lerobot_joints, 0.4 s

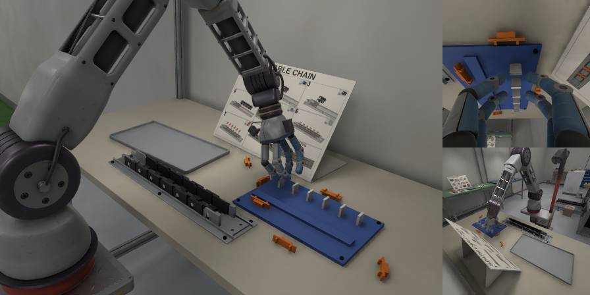R joints 1 36 102 -36 47 24, 856 -118 897, 1 -43 -90, 100 1 0, 32, tips 18 -24 147, 18 24 147, -18 24 146, -18 -24 147. Torso joints 378. Base. Camera 154 -574 1341, 64 64 -42, 71 -70 3
{"j1.pos": 1.0, "j2.pos": 35.9, "j3.pos": 102.5, "j4.pos": -35.9, "j5.pos": 46.9, "j6.pos": 24.5, "grip.pos": 25, "thumb_x.pos": 18.2, "thumb_y.pos": -24.0, "thumb_z.pos": 146.7, "index_x.pos": 18.4, "index_y.pos": 23.9, "index_z.pos": 146.5, "middle_x.pos": -18.4, "middle_y.pos": 23.7, "middle_z.pos": 146.4, "ring_x.pos": -18.4, "ring_y.pos": -23.8, "ring_z.pos": 146.6, "t1.pos": 378.4, "forward.pos": 0.0, "left.pos": 0.0, "turn_left.pos": 0.0}

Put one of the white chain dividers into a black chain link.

{"j1.pos": 1.1, "j2.pos": 37.1, "j3.pos": 102.8, "j4.pos": -36.8, "j5.pos": 45.6, "j6.pos": 25.8, "grip.pos": 18, "thumb_x.pos": 18.2, "thumb_y.pos": -18.8, "thumb_z.pos": 146.7, "index_x.pos": 18.4, "index_y.pos": 18.9, "index_z.pos": 146.5, "middle_x.pos": -18.4, "middle_y.pos": 18.7, "middle_z.pos": 146.4, "ring_x.pos": -18.4, "ring_y.pos": -18.7, "ring_z.pos": 146.7, "t1.pos": 378.4, "forward.pos": 0.0, "left.pos": 0.2, "turn_left.pos": 0.0}
